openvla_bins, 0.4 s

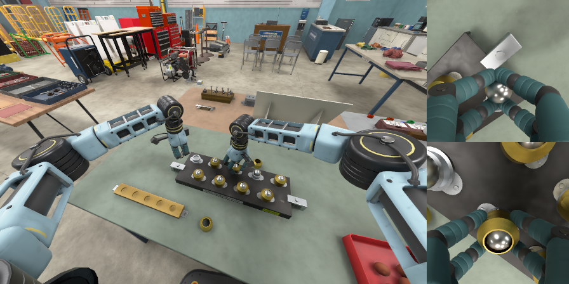R 97 109 625, 0 73 69, -91 29 -31, 23, tips 20 -19 130, 19 21 131, -19 19 130, -19 -19 131. L -140 51 611, 0 73 68, -48 -60 64, 0, tips 21 3 128, 19 -8 129, -19 -6 129, -19 8 130. Base. Camera 1419, 0 -72 -69

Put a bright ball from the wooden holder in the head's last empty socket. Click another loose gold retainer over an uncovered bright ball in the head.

128 137 136 128 128 128 18 128 131 127 127 125 126 127 124 125 127 132 125 159 131 151 128 128 128 0 128 128 128 128 128 128 128 128 128 128 128 128 128 128 128
